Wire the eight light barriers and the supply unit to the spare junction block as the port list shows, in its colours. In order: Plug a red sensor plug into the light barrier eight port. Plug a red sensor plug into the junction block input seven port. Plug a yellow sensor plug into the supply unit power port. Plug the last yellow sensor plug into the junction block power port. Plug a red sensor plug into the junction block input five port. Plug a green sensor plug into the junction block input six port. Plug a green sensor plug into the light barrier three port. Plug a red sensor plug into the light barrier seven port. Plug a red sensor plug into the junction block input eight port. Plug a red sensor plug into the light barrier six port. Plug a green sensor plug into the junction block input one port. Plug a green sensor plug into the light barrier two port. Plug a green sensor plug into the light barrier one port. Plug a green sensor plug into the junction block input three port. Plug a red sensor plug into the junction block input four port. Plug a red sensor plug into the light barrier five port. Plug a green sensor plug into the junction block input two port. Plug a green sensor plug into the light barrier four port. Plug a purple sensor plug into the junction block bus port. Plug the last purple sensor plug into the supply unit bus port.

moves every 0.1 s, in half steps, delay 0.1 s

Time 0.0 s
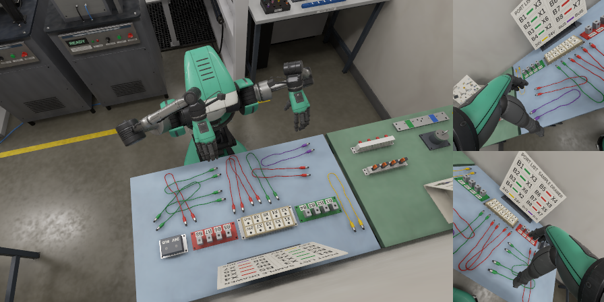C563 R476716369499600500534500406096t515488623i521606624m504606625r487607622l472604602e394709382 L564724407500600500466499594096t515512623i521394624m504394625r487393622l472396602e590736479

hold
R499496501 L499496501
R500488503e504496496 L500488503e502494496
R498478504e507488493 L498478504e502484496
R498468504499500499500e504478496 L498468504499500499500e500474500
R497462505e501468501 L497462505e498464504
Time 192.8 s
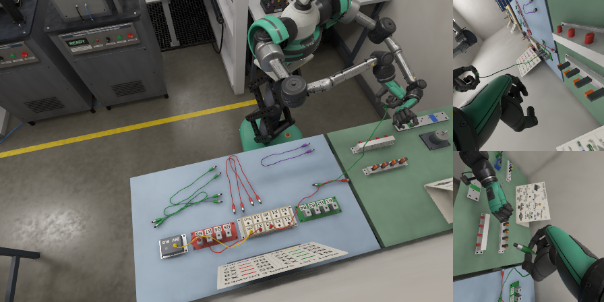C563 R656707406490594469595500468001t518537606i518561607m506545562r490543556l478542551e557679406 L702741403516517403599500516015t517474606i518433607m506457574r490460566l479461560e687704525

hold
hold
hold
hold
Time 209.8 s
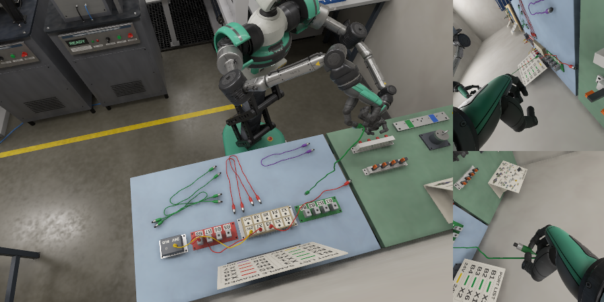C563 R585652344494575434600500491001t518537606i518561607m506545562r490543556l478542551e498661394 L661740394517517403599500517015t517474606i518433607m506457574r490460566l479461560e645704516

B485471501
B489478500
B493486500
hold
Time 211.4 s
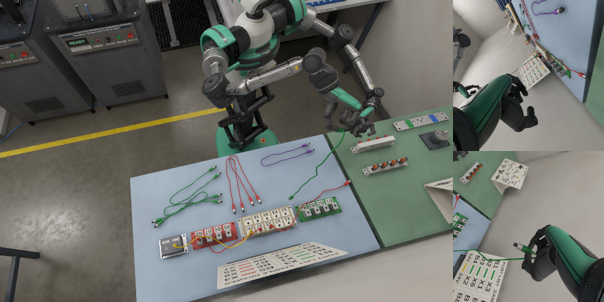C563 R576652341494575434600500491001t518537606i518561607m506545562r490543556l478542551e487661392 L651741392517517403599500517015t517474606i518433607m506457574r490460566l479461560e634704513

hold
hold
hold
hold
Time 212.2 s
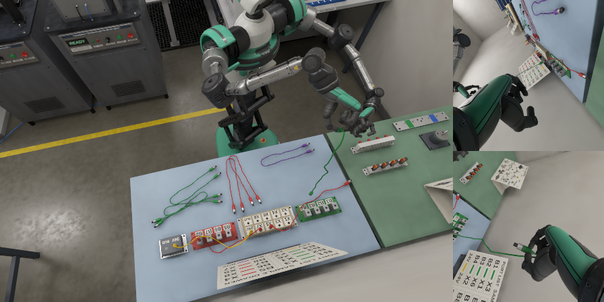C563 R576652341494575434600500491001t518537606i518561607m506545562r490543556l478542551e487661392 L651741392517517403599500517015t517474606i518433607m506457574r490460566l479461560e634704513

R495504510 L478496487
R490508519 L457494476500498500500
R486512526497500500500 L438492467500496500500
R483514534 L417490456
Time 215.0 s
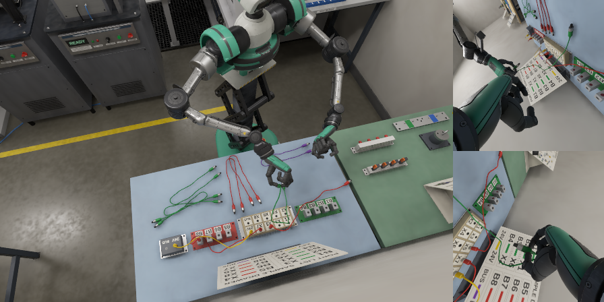C563 R540733324492556417600500490001t518537606i518561607m506545562r490543556l478542551e445688400 L601735363524517404597500524015t517474606i518433607m506457574r490460566l479461560e624707495

R472614450490500501500
R484620455490500501500
R494620457492500500500
R502612463492500500500
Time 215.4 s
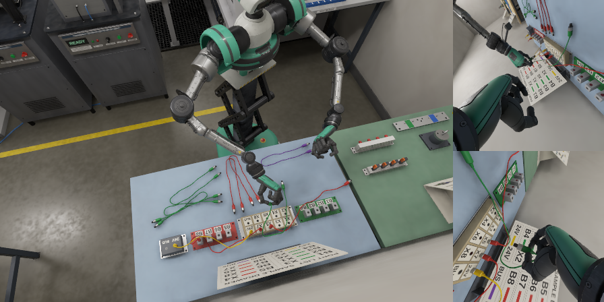C563 R536758314492550414600500491001t518537606i518561607m506545562r490543556l478542551e451699399 L601735363524517404597500524015t517474606i518433607m506457574r490460566l479461560e624707495

R506598468e549566501
R507572478494502500500e541552504
R505544485
R503518495
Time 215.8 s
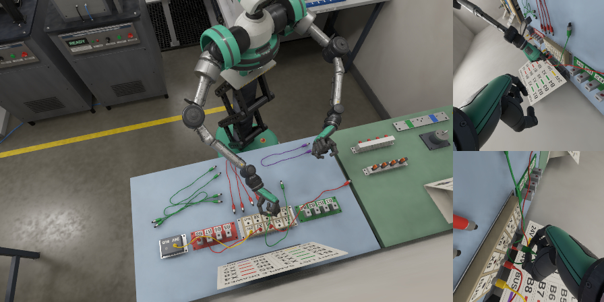C563 R537774309491547412600500490001t518537606i518561607m506545562r490543556l478542551e459710400 L601735363524517404597500524015t517474606i518433607m506457574r490460566l479461560e624707495

R501504499
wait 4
R500498500
hold
hold
R499504496
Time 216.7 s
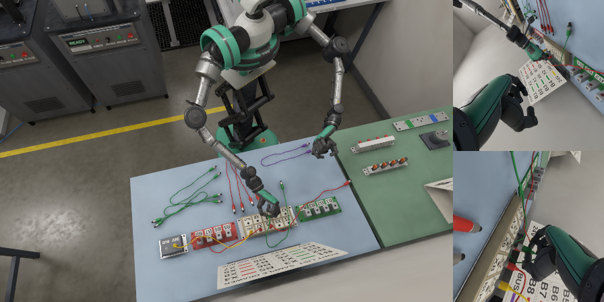C563 R537774309491547412599500490001t518537606i518561607m506545562r490543556l478542551e459711400 L601735363524517404597500524015t517474606i518433607m506457574r490460566l479461560e624707495

R496512493
R497516494
R500512497
R500508500
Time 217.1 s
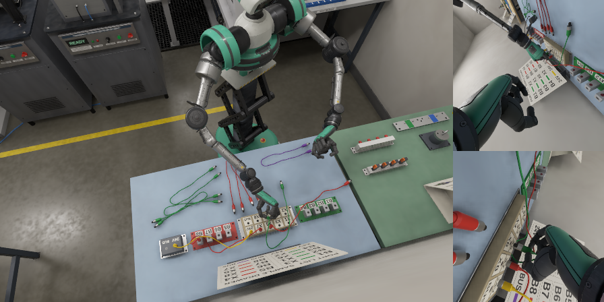C563 R537777307491547412599500490001t518537606i518561607m506545562r490543556l478542551e461713400 L601735363524517404597500524015t517474606i518433607m506457574r490460566l479461560e624707495

R497506500
R499506501
R501506501
R500504503
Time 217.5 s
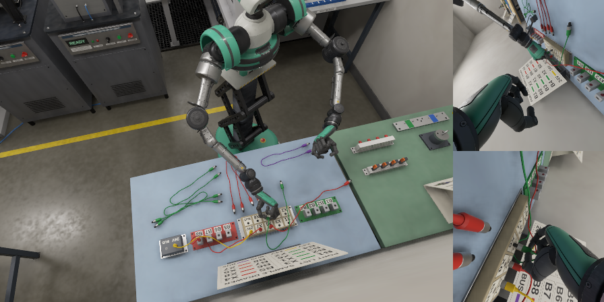C563 R537778307491547412599500490001t518537606i518561607m506545562r490543556l478542551e461714401 L601735363524517404597500524015t517474606i518433607m506457574r490460566l479461560e624707495

R500502506
R501502507
R501502507
R500502508
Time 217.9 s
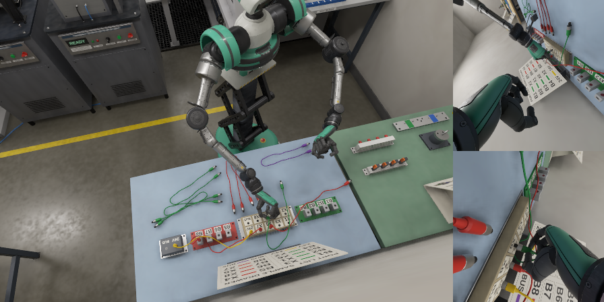C563 R537778308491547412599500490001t518537606i518561607m506545562r490543556l478542551e461714401 L601735363524517404597500524015t517474606i518433607m506457574r490460566l479461560e624707495

R498502507 L499500499
R498506504
R499510501
hold
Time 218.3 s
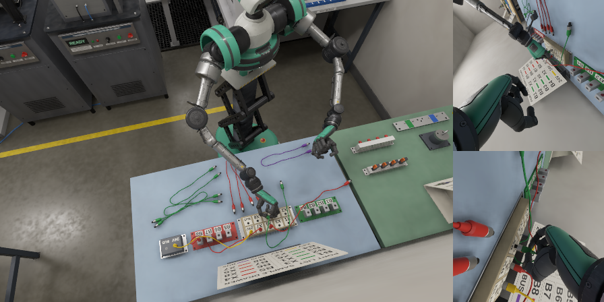C563 R537779309491547412599500490001t517537606i518561607m506545562r490543556l478542551e461714401 L601735363524517404597500524015t517474606i518433607m506457574r490460566l479461560e624707495

hold
R499506501 L500500500
hold
Rt503513493i503486491m500500501
R497512503t503518489i504482488
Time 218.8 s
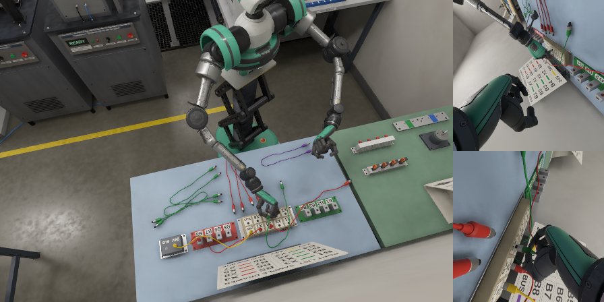C563 R537779309491547412599500490001t517538606i518561607m506545562r490543556l478542551e461715401 L601735363524517404597500524015t517474606i518433607m506457574r490460566l479461560e624707495

R496518504t503519488i504481487
R497528505t504519488
R497536505
R496532504t505519489i504480487
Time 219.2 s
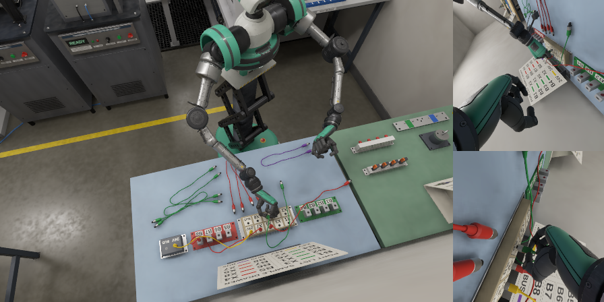C563 R537781310491547412599499490001t516538605i518562607m506545563r490543556l478542551e462717402 L601735364524517404597500524015t517474606i518433607m506457574r490460566l479461560e624707495

hold
R499510501t505519488i504480488
R499498499
R499492499
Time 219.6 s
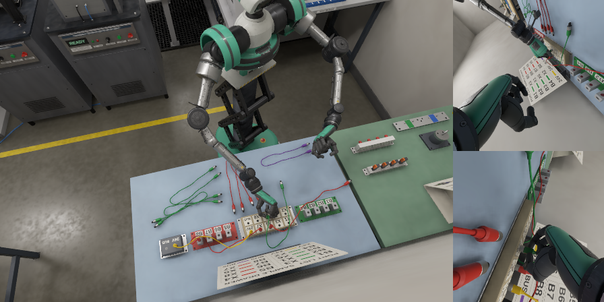C563 R537782310491547412599499490000t515538605i518562608m506545563r490543556l478542551e461716402 L601735363524517404597500524015t517474606i518433607m506457574r490460566l479461560e624707495

R499488499
hold
R500490500
hold
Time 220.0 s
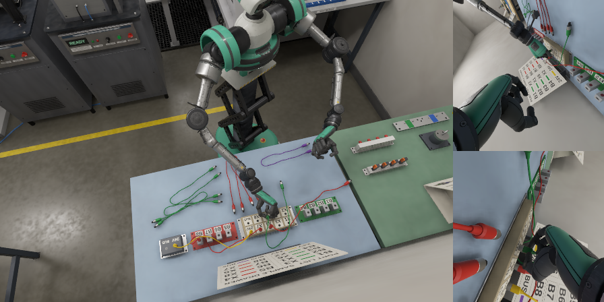C563 R537781309491547412599500490000t517538606i518561608m506545563r490543556l478542551e461716402 L601735363524517404597500524015t517474606i518433607m506457574r490460566l479461560e624707495

hold
hold
hold
hold
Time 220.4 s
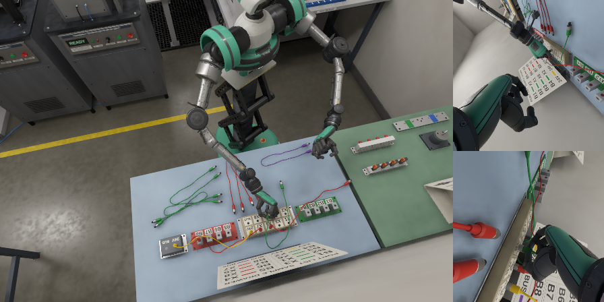C563 R537781309491547412599500490000t517538606i518561608m506545563r490543556l478542551e461715402 L601735363524517404597500524015t517474606i518433607m506457574r490460566l479461560e624707495

hold
Ri504482488
Rt501510495i502491495
R501496501t500499500i500499500
Ri500501500
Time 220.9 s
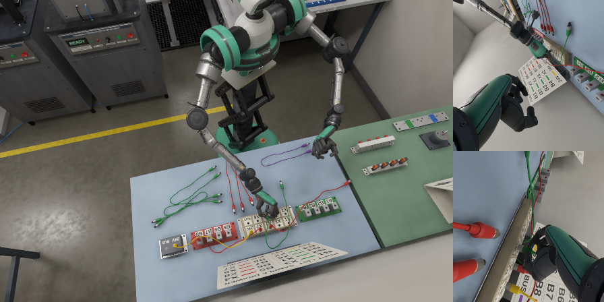C563 R537781309491547412599500490001t517537606i518561608m506545563r490543556l478542551e461715402 L601735363524517404597500524015t517474606i518433607m506457574r490460566l479461560e624707495

Rt500498500i499502500
Rt500499500i500502500
R499502501t500497500i500503500
Rt499492500i499505500m500499504r500499502l500500502
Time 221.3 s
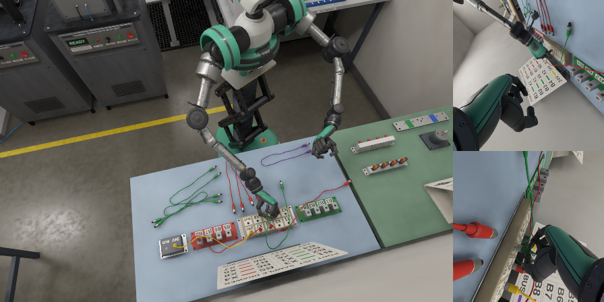C563 R537780309491547412599500490005t517535606i518564608m506545563r490543556l478542551e461715402 L601735363524517404597500524015t517474606i518433607m506457574r490460566l479461560e624707495

Rm500498507r500498506l500499504
Rt500494500m500498508r500498504l501497504
Ri500500499m500500506r500497504l501498505
Rm500500504r500498504l500500503
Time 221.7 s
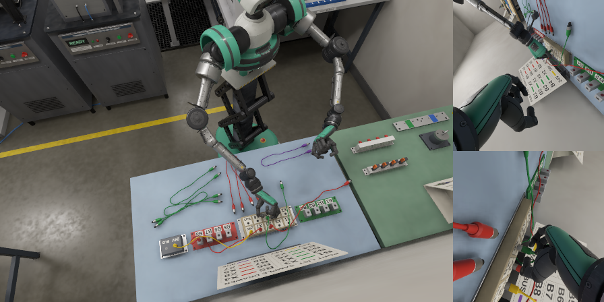C563 R537780309491547412599500490013t517527606i517568608m506543572r490541561l479539556e461715402 L601735363524517404597500524015t517474606i518433607m506457574r490460566l479461560e624707495

Rl500500503
hold
Rr500500502
R500490500r500501501l501500501
R501480501r500501501
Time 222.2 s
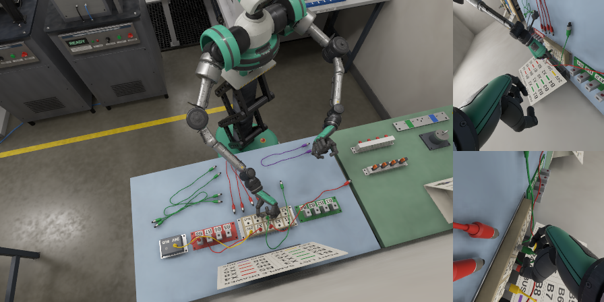C563 R537780309491547412599500490013t517527606i517567607m506543574r490539565l478539559e461715402 L601735363524517404597500524015t517474606i518433607m506457574r490460566l479461560e624707495

R501460504503500500500r500501501
R502444514507500499500
R504428531513500499500
R505424554520500498500
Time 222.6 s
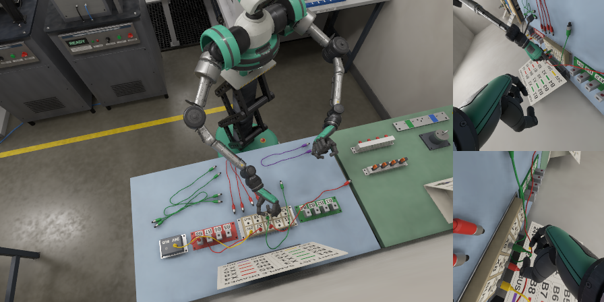C563 R537771311491550414599500490014t517527606i517567607m506543574r490540566l479539559e455706399 L601735363524517404597500524015t517474606i518433607m506457574r490460566l479461560e624707495

R506432575524500497500
R506446588527500497500
R508464581523498498500
R507478558517498498500
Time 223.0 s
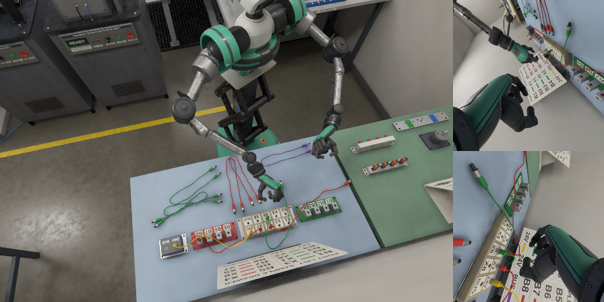C563 R538759327492563423599500490014t517526606i517567607m506543574r490540566l479539559e447694400 L601735363524517404597500524015t517474606i518433607m506457574r490460566l479461560e624707495

R504492534510500499500
hold
hold
hold
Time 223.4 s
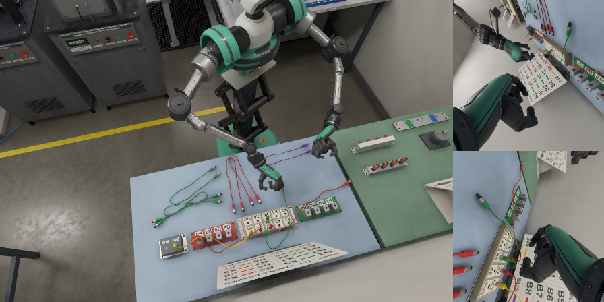C563 R539758333493568427600500490014t517526606i517567607m506543574r490540566l479539559e445693400 L601735363524517404597500524015t517474606i518433607m506457574r490460566l479461560e624707495

hold
B501499500
B505497500
B512494499
